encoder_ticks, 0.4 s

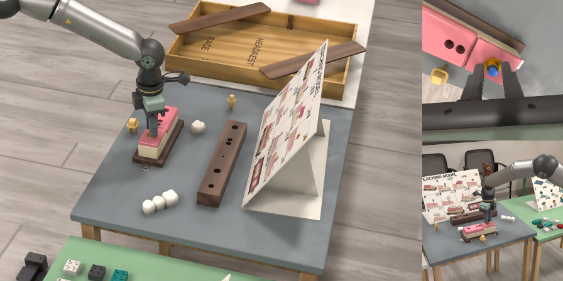R joints 37 55 -49 85 45 60 161, 277 -546 870, 0 0 -100, -97 -23 0, 24. Torso joints 500. Base. Camera -1187 -549 1979, 78 -8 -62, -8 -100 3
2466,2674,1495,3019,2561,2733,3878,24,500,0,0,2048

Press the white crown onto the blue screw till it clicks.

2485,2653,1509,2979,2558,2741,3823,24,500,0,0,2048
